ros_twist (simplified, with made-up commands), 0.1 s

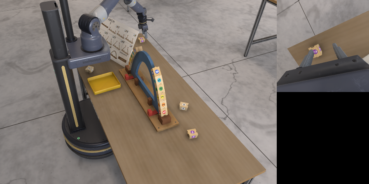R 588 294 87, 16 0 -99, -10 -99 -2, 66. Base. Camera -215 -1501 1170, 29 69 -67, 93 -38 1

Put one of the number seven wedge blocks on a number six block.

twist: {linear: {x: 0.016, y: 0.101, z: -0.063}, angular: {x: -0.13, y: -0.04, z: 0.20}}
gripper: {position: 0.066}
cmd_vel: {linear: {x: 0.000, y: 0.000}, angular: {z: 0.00}}
